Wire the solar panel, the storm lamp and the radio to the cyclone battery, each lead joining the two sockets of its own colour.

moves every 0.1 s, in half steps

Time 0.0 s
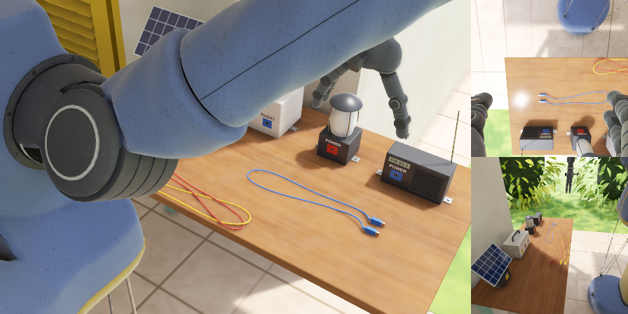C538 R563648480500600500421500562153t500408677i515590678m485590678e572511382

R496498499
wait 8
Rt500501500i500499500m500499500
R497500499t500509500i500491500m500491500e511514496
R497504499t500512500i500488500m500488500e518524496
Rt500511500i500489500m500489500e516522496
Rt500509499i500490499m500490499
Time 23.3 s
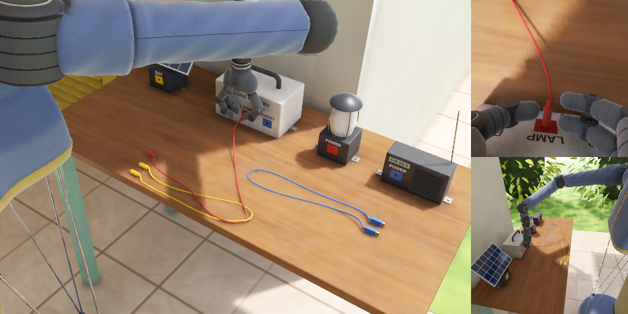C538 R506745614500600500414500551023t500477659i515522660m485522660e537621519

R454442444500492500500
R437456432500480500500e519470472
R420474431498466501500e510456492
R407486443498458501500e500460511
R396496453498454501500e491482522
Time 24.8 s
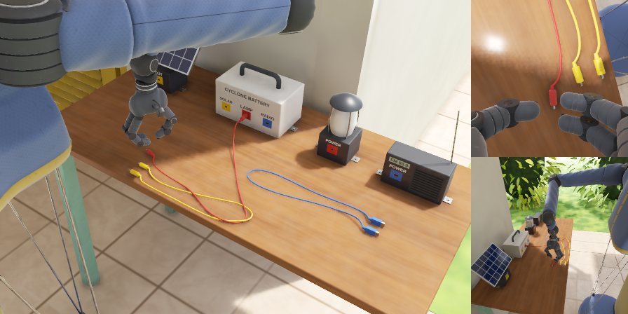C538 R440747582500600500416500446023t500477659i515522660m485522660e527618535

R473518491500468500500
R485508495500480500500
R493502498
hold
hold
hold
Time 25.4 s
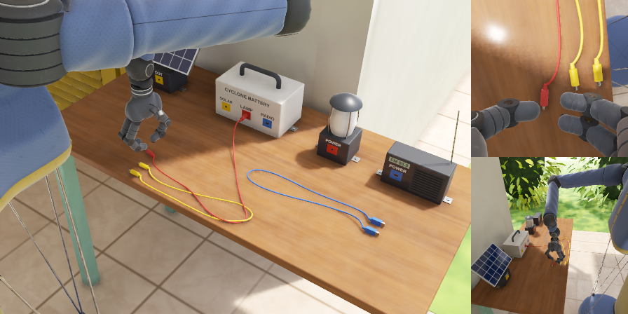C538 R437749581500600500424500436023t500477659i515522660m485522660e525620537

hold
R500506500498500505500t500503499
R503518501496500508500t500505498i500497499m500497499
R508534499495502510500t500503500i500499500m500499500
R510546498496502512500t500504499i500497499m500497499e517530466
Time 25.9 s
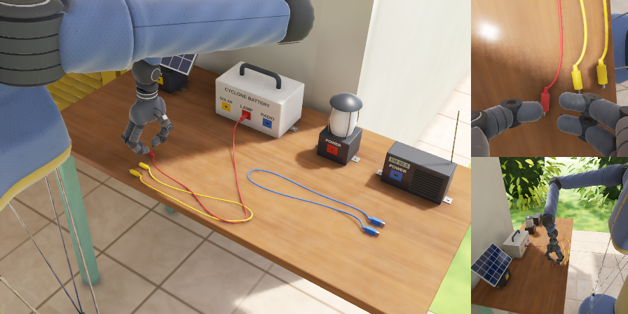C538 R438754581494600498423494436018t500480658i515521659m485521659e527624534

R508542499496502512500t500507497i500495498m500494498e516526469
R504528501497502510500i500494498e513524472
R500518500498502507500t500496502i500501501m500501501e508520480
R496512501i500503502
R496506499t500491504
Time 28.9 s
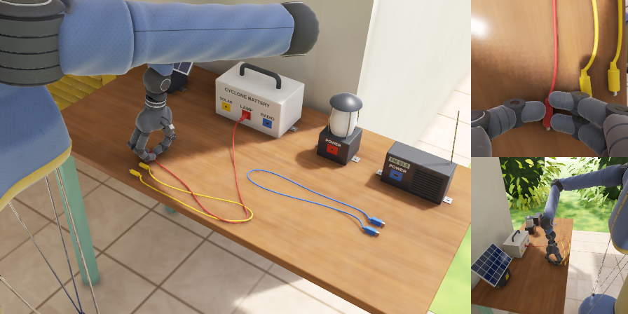C538 R440760581488599496423488437005t500484659i515508661m485513661e530628529

Ri500493496
R497494499t500507496
R497484499t500508496i500492496m500493497
R499468498500502500500m500493496
R504450499502508499500t500509495i500491495
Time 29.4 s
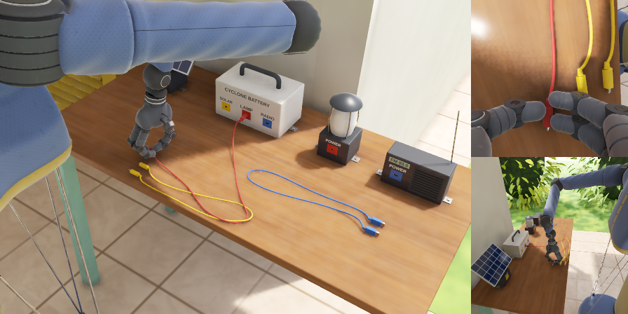C538 R440756581488599496422488438004t500484659i515508661m485512661e530627528

R515434495501514497500t500510495m500492496
R535422490501522497500i500491494
R559426487499526498500t500511494i500490494m500491495e545448441
R584448480499528498500e550454422
R601470478501528497500t500512494i500489494m500490495e551468407
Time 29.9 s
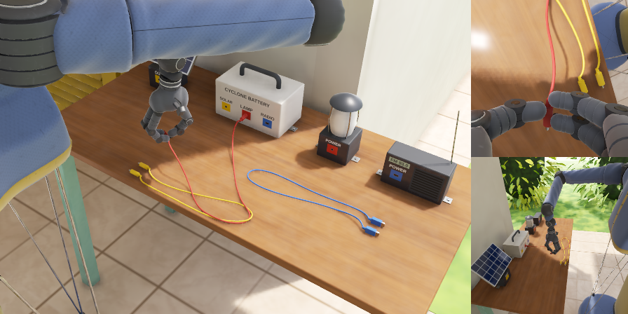C538 R455740577489599500411490456004t500484659i515508661m485512661e540615516

R606488476501528497500t500512493i500489493e548484399
R608496475501528497500t500513493i500488493m500489494e541488402
R608498475501528497500t500513492e534488407
R606498476501528496500m500488494e531486410
R606498476501528496500t500514491i500487492m500488493
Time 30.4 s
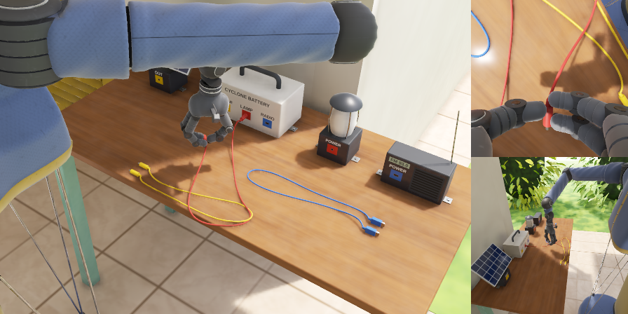C538 R484739571492600504402493480003t500485659i515508662m485512661e550611491

R608498475501528496500
R608498475501528497500t500515491i500486492m500487493
R608498475501528496500e515490424
R609498477501528496500t500516490i500485491m500486492e511490432
R607496478501528496500e508492440
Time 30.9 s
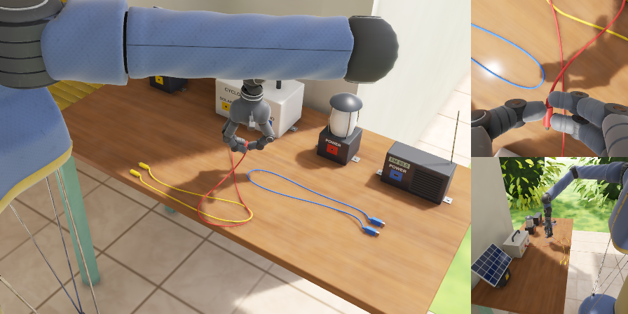C538 R514739564495600506400495506003t500485659i515507662m485512661e554608471

R606498476499528496500t500517489i500484490m500485491e507496442
R606496476499528496500e505492449
R609498477501528496500t500518488m500484491
R610500479501528496500
R607506484501530496500t500519488i500483489
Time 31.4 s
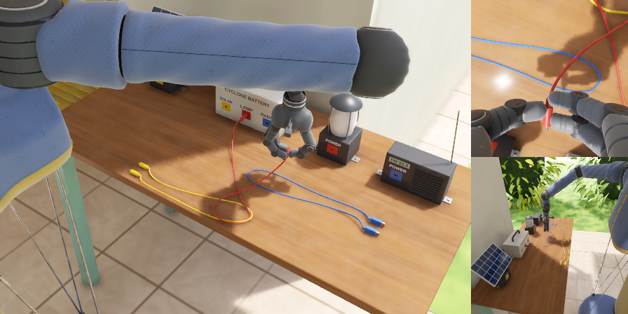C538 R543740558499600506405497531003t500485660i515507662m485512661e556607457

R601514497499530496500t500520487m500483490
R591526511499528496500e499510520
R575534524500528494500t500521486i500482488m500482489
R551534530500528494500
R531528527499522496500t500522485i500481487
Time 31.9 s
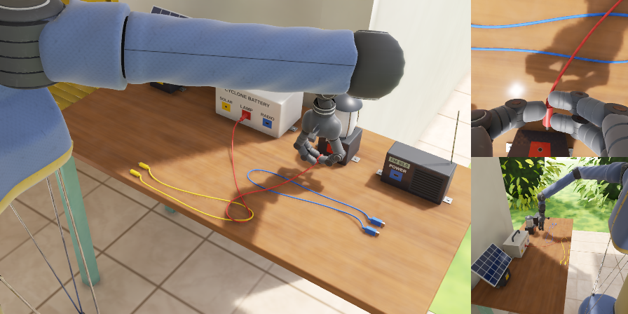C538 R563748562503600505416500554003t500485660i515507662m485512661e555610461

R516520522499512498500
R507510514t500522484i500480486m500480488
R500502506501500497500
hold
Rt500524483i500479485m500479487
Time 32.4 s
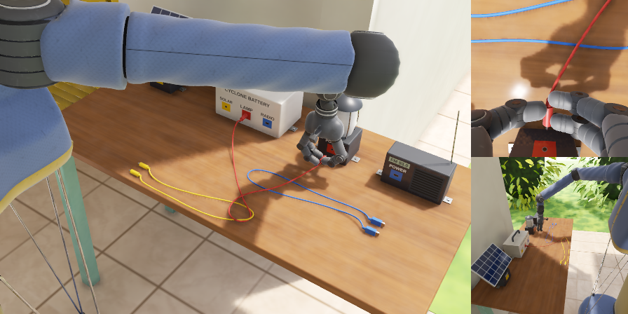C538 R565750565504600505418500557003t500485660i515507662m485512662e555613465

hold
hold
R502498506502502499500t500525482i500478485m500478486
R509498512504504499500
R511498517t500526481i500477484
R511498517503502497500i500476483m500477485
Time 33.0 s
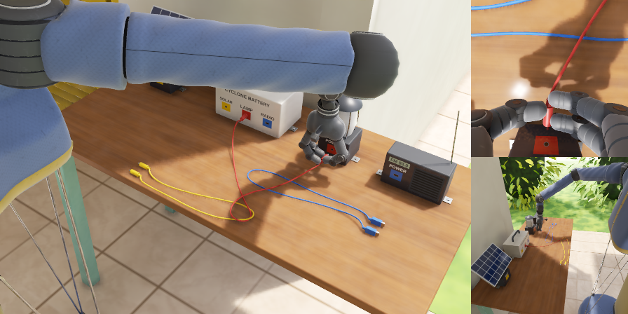C538 R567751567504600506419500558003t500485660i515508662m485512662e554613466

R509498518
R511496517t500527479m500476484
R510496516
R507496512i500475482
R506496511
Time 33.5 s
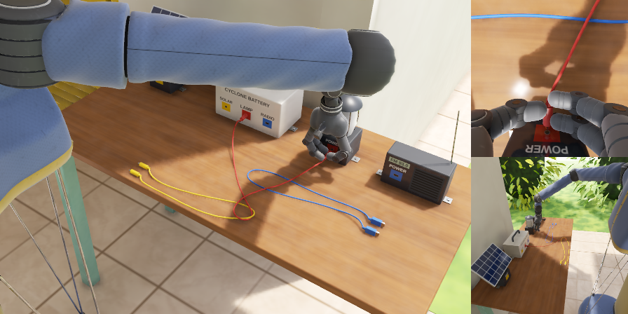C538 R570751571505600507419500559002t500485660i515507663m485512662e554614470

R503494509
R506494511
R507496512500498500500
hold
hold
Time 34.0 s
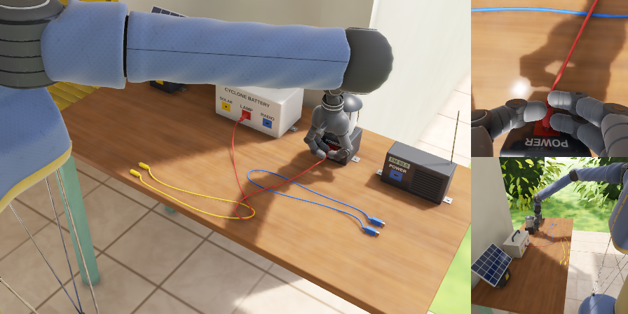C538 R571751573505600507418500558002t500485660i515507663m485512661e554614471

hold
R504496505500496500500
R507496508500490500500
R510496511500488500500
R511496513500490500500e497496516
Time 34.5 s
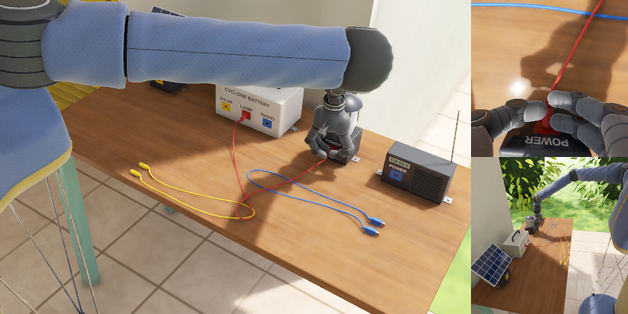C538 R572751573504600507415500553002t500485660i515507663m485512661e554614472

R512496515e497498520
R513496519e496500518
R514496520501498497500
R515496524
hold
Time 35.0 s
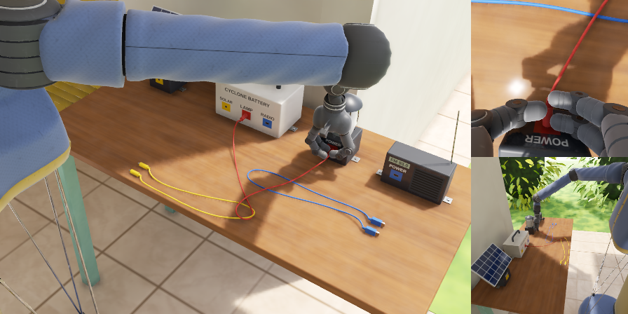C538 R572751573504600507414500551002t500485660i515507663m485512661e553613474

hold
R511496517
R506496511
R503496508
R499496504502500499500
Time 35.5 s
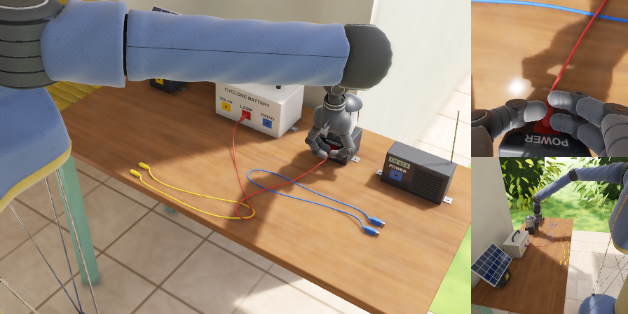C538 R572751573504600507414500551002t500485660i515507663m485512661e554613473

R499496503
R496496501
hold
R496496499
hold
hold
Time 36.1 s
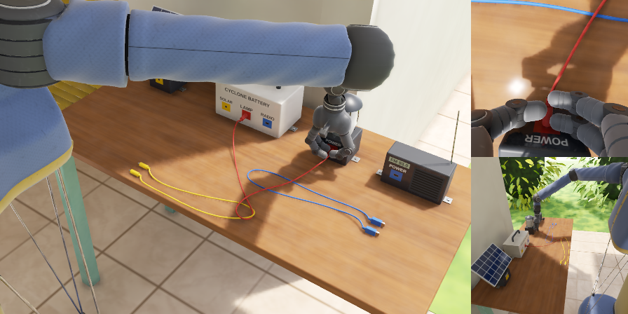C538 R572751573504600507414500551002t500485661i515507663m485512661e554613472

hold
R499498504500500500500
R505496509500502500500
R507496512502500499500
R509496514
R512496517501498497500
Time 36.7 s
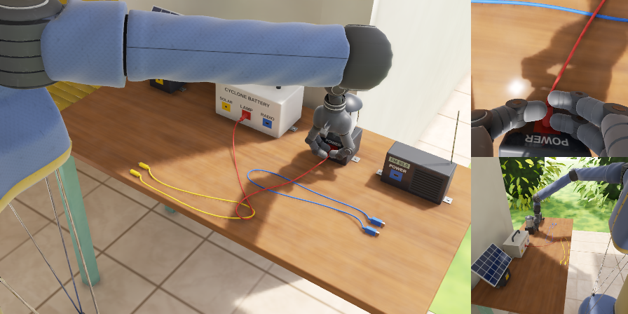C538 R572751573504600507414499552002t500485660i515507663m485512661e553613473

R513496519
hold
hold
R509496514
R506496511
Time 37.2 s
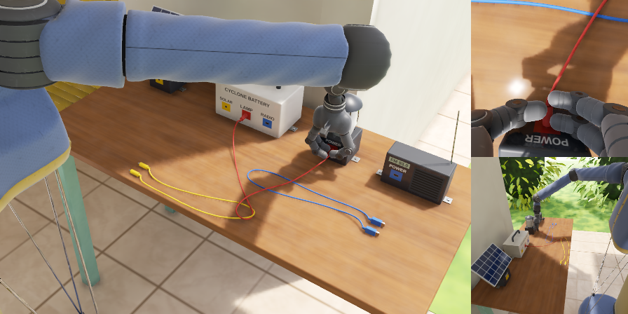C538 R572751573504600507414500551002t500485660i515507663m485512661e553614473

R503496508502500499500
R499496504
R499496503
R498496501
hold
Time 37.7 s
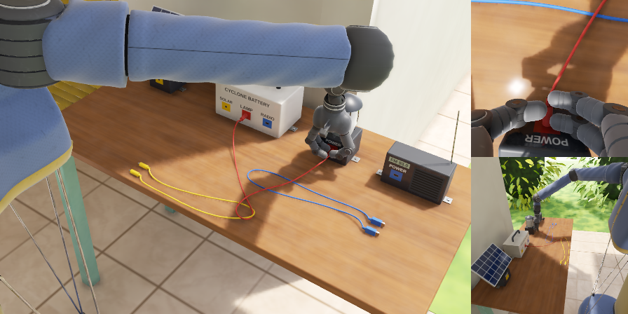C538 R572751573504600507414500551002t500485661i515507663m485512662e554613472

R496496501
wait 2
Rt500525481i500478484m500479486
Rt500513489i500492491m500491492
R498496501t500498496i500508496m500505497
Rt500491500i500514498m500510499
Rt500490501i500515499m500511500
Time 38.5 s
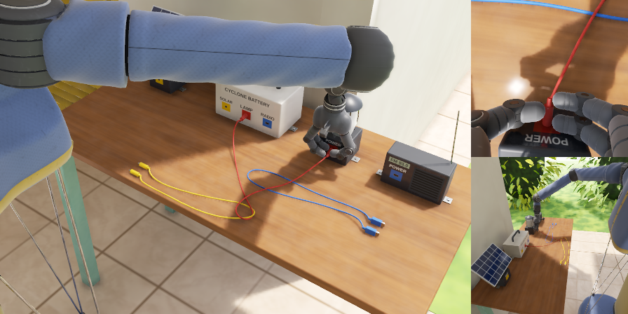C538 R572750574504600508414500551014t500481659i515516660m485517659e554613472

Rt500492501i500510500m500508501
R497498499t500498499i500504500m500503500
hold
R494490496i500499500
R492476490
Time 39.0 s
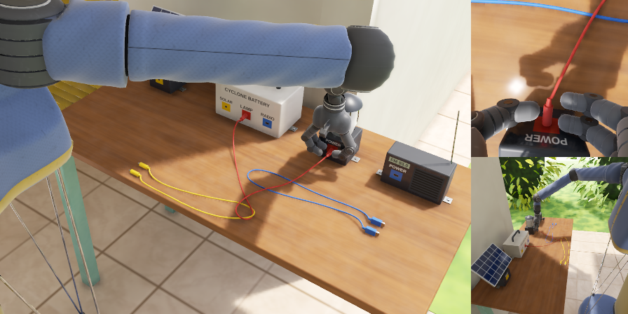C538 R572750573504600508414500551024t500476658i515522660m485522660e554613471

R483458476e506478475
R468442459
R450440444500494500500
R429454439498484501500
R409474450496476501500
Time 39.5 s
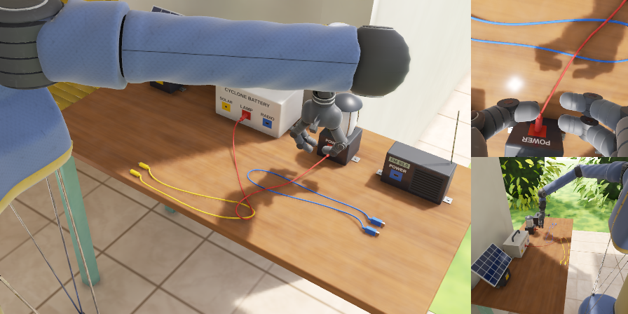C538 R560738561504600508411500545023t500477658i515522660m485522660e556606457

R394488473496470501500e501492485
R387498494497466503500e500498511
R384500504497466503500e499502526
R385502506496466501500e499506532
R383500506498466501500e498504537
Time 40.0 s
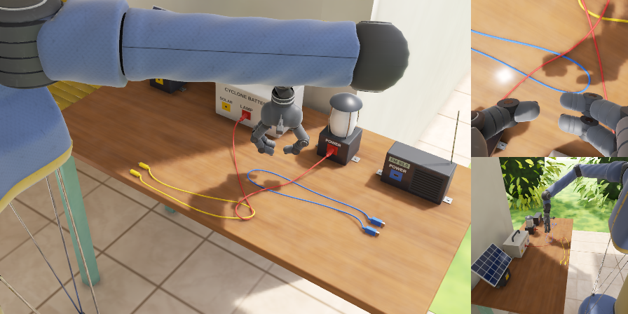C538 R531738560502600507401501516023t500477658i515522660m485522660e556605459

R382500505498466501500
R384498504496466501500
R387500505496466501500
R385502506498466501500e492510558
R383502506498466501500e490508565
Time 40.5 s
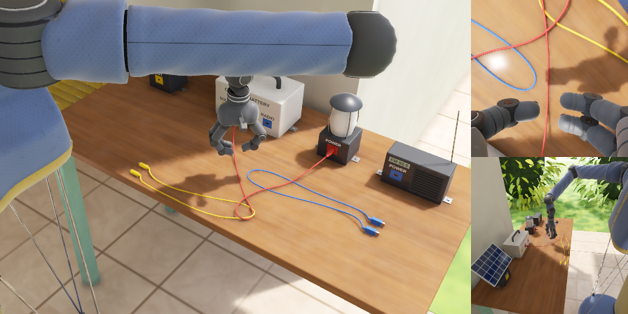C538 R501739562500600505401501485023t500477658i515522660m485522660e554607473

R383500506498466501500e486512571
R385502506496468501500e484514574
R386500503498468501500e476512581
R386502503498466501500
R385500506498466501500
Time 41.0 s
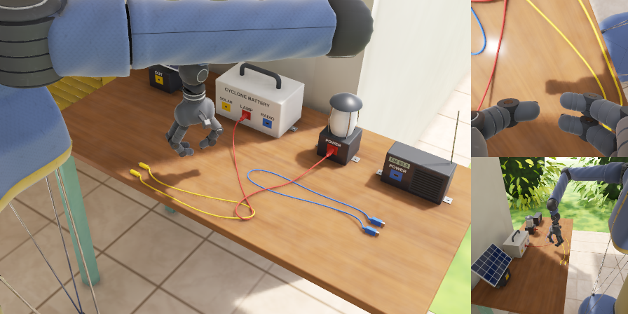C538 R472740563499600503410500456023t500477658i515522660m485522660e549610495

R385502506497466499500
R385506506497466499500
R391514506497466499500e452524596
R400522505498466501500e451526586
R416526503498468501500
